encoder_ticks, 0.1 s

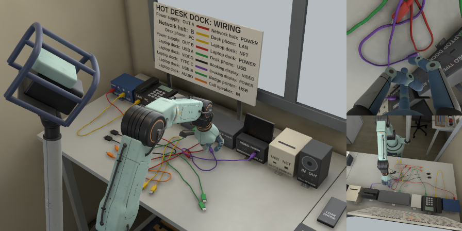R joints -8 14 92 -3 44 1, 577 75 36, 29 4 -96, 95 13 29, 28, tips 0 28 102, 16 10 147, -16 10 147. Torso joints 41. Base. Camera -501 -759 1179, 59 56 -58, 65 -76 -7
1957,2207,3093,2016,2545,2063,28,0,28,102,16,10,147,-16,10,147,41,0,0,2048

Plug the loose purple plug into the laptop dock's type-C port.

1957,2256,2998,2040,2666,1941,28,0,28,102,16,10,147,-17,10,147,41,0,0,2048
